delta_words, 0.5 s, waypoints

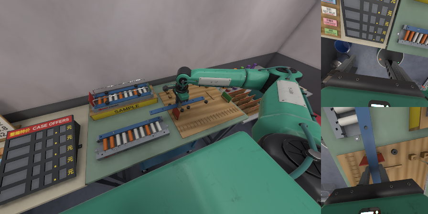R 115 514 454, 0 100 1, -34 0 94, 27. L -494 303 45, 0 100 0, 93 0 38, 110. Base. Head -22 50. Camera 1476, 0 77 64, 100 0 0

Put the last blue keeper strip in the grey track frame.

R left 152 up 1 near 127 ccw 1 close 9 L right 0 B500500500 E500500
